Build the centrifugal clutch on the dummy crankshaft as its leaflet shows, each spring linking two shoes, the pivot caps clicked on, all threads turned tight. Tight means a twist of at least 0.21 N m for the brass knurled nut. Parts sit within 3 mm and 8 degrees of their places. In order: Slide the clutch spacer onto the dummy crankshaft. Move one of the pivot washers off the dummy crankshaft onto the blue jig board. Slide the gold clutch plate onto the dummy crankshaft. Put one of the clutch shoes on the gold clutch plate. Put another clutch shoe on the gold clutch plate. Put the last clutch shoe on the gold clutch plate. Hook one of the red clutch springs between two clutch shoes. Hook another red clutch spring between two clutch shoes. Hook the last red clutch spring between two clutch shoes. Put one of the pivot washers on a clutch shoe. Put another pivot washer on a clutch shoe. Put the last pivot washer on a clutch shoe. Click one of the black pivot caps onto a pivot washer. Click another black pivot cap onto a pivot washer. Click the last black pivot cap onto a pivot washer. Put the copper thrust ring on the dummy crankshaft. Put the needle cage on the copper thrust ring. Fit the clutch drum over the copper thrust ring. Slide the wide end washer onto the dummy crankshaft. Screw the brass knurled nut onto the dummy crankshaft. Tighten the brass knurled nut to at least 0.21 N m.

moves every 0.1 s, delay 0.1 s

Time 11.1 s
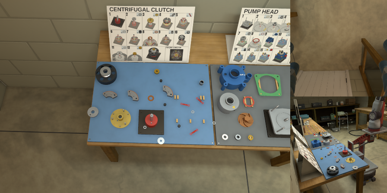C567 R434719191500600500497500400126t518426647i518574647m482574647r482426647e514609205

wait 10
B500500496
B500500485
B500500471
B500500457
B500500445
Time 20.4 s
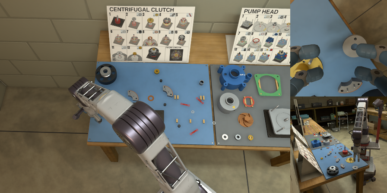C567 R440785353500600499425501567047t518468631i518531630m482531630r482469630e494669301

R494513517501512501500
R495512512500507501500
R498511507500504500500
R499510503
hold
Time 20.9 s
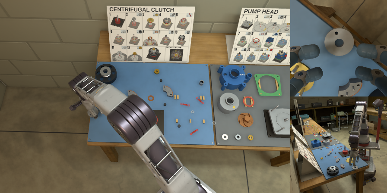C567 R438792360500600499438500579047t518468631i518531630m482531630r482469630e490673307

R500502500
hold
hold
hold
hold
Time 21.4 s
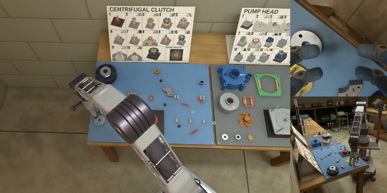C567 R438793361500600500438500579047t518468631i518531630m482531630r482469630e490674307

R504498495
R508495489
R514492483
R518491478
R519494477
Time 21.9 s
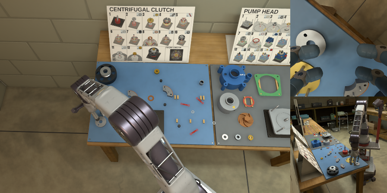C567 R442791355500600500438500579047t518468631i518531630m482531630r482469630e495668302

R516499480
R510507488
R505511494
R502509498
hold
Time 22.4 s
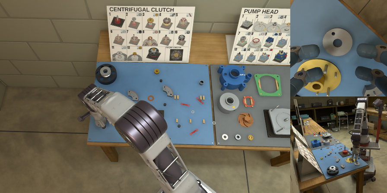C567 R448793348500600500438500579047t518468631i518531630m482531630r482469630e497666299

hold
hold
R497509498
R494517496
R494521496
R497519497
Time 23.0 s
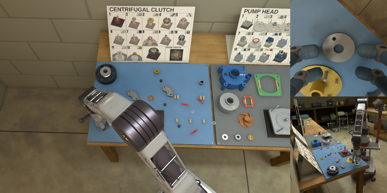C567 R447798347500600500438500579047t518468631i518531630m482531630r482469630e493668301

R499515499
R500510500
R500505500
hold
Rt500503500i500497500m500497500r500503500
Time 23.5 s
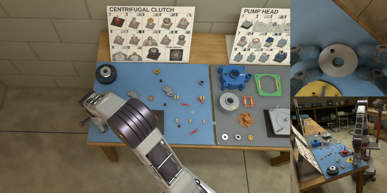C567 R446803346500600500438500579047t518468631i518531630m482531630r482469630e491670303

Rt500504500i500495500m500495500r500505500
hold
Rt500505500i500495501m500495501r500505501
Rt500502500i500498500m500498500r500502500
Rt500505498i500493497m500493497r500507497
Rt500508496i500488495m500488495r500512495
Ri500487495m500488495r500512495
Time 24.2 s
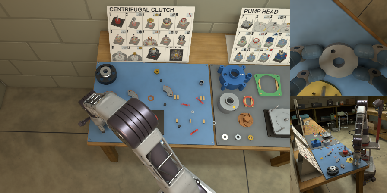C567 R446803346500600500438500579040t518472631i518528630m482527630r482473630e491670303

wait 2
R500494500
R501486500
R503475500500498500500
R508467500500495500500
R519463500500492500500
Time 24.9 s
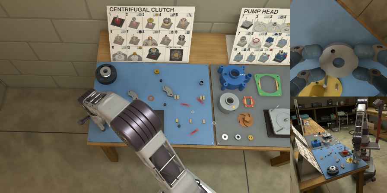C567 R448794346500600500435500576040t519472631i518528630m482527630r482473630e496666298

R530465500500490500500
R539470500500489500500
R544476500500489500500
R546481499500489499500
R547484499500489499500
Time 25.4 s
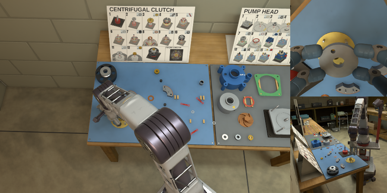C567 R468779346499600500421499562039t519472631i518527630m482527630r482473630e513656289

R548486500500489499500
R549488500500489499500
R549489499500489499500
R548489499499489499500
R544491500499491499500
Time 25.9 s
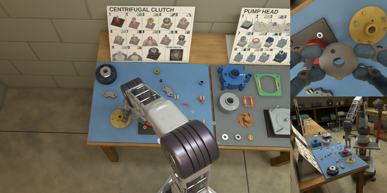C567 R495772345499600500410500544039t519472631i518527630m482527630r482473630e527651279

R538495500500494500500
R527499500
R516503499
R507503500
R502501500500500499500
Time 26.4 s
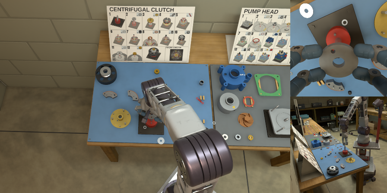C567 R507772345499600500408499539039t519472631i518527630m482527630r482473630e532650276

hold
hold
R499503501
R498507502
R499513501
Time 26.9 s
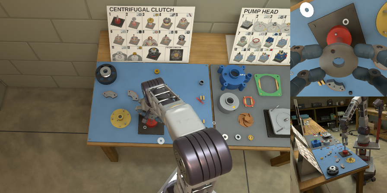C567 R507773346500600500408500539039t519472631i518527630m482527630r482473630e531650276

R500518500
R500521500
R500521500
R499521500
R500520499
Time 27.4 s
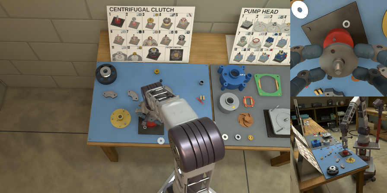C567 R507783346500600500408500539039t519472631i518527630m482527630r482473630e529652283

R500516499
R500511500
R500506500
hold
hold
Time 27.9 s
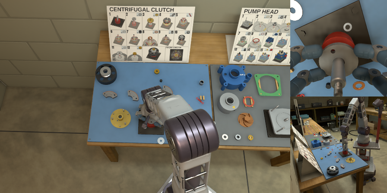C567 R507789346500600500408500539039t519472631i518527630m482527630r482473630e527654289

hold
R500501500500499500500
R500502500
R500503500
R500504500
R500504500
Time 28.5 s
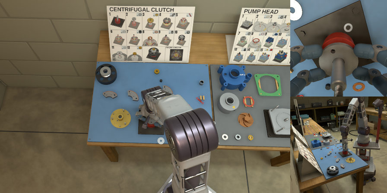C567 R507790346500600500408500539039t519472631i518527630m482527630r482473630e527654290

R500504500
R500504500
R500504500
R500504500
R500504500t500506498i500491497m500491497r500509497
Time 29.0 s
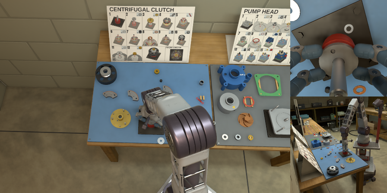C567 R507793346500600500408500539039t519472631i518527630m482527630r482473630e526655292

Rt500502499i500497499m500497499r500503499
Rt500499500i500501500m500501500r500499500
hold
Rt500499500i500501500m500501500r500499500
Rt500498500i500501500m500501500r500499500
Rt500497500i500503500m500503500r500497500
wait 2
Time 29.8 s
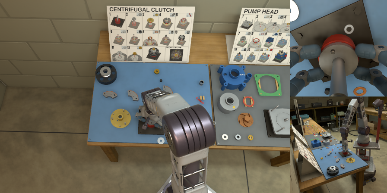C567 R507793346500600500408500539046t519469631i518531630m482531630r482469630e526655293

hold
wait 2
R500493500
R500485500t500501500i500499500m500499500r500501500
R500473500500503500500t500504500i500495500m500495500r500505500
R500464500499506500500t500508500i500492500m500492500r500508500
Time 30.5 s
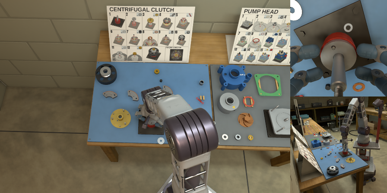C567 R507787346500600500408500540045t519470631i518530630m482530630r482470630e528653287

R500460500498509501500t500510500i500489500m500490500r500511500
R498463499498511501500t500511500i500490500m500490500r500510500
R494474495498510501500t500500499i500498499m500498499r500502499
R488489489498509501500t500495500i500499500m500500501r500500501
R481505483498510501500t500497500i500497501m500498501r500502501
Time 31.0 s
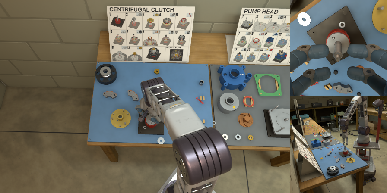C567 R504771343498600497417500556027t519477630i518520630m482521630r482479630e531650276

R478517479498512501500t500504501m500496501r500504501
R482528483498512501500t500507500i500497500
R488536489499511502500t500504499i500497498m500496498r500504498
R494540495499508501500t500505497i500492496m500492496r500508496
R499538498t500501500i500501500m500501500r500499500
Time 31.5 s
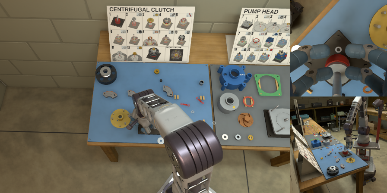C567 R496787336495600495429500571016t519483630i518514629m482514629r482486629e525652284

R500530500
R500520499i500504502m500504502r500496502
R500510500
hold
hold
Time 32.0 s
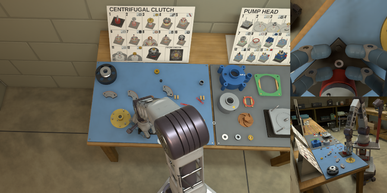C567 R496796336495600495430500571018t519483631i518517630m482517630r482483631e522655292

hold
R500507500
R500513500
R500514500
R500509500
R500505500
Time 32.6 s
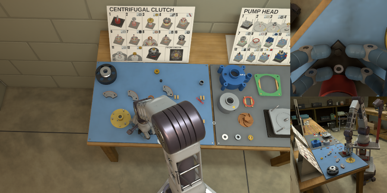C567 R496801336495600495430500571018t519483631i518517630m482517630r482483630e520657296

hold
hold
Rt500503500i500498500m500499501r500501501
Rt500506500i500495500m500496501r500504501
hold
Rt500504500i500495500m500496501r500504501
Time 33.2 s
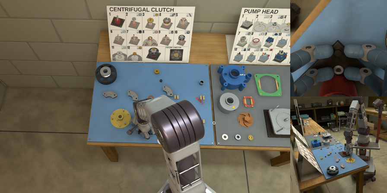C567 R496801336495600495430500571009t519488631i518513630m482514630r482486630e520657296

Ri500496500m500496501r500504501
Rt500500499i500498498m500498499r500502499
Rt500501498i500496497m500494497r500506497
Rt500504497i500493495m500491495r500509495
Rt500504497r500510495
Ri500496498
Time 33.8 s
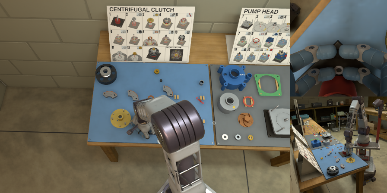C567 R496801336495600495430500571000t519492628i518506627m482513630r482487630e520657296

Rt500499500i500500501m500493497r500507497
Rt500496502i500505503m500498499r500502499
hold
Rt499500500i500501500m500494498r500506498
Rt500504498i500494497m500491496r500509496
Rr500510496
hold
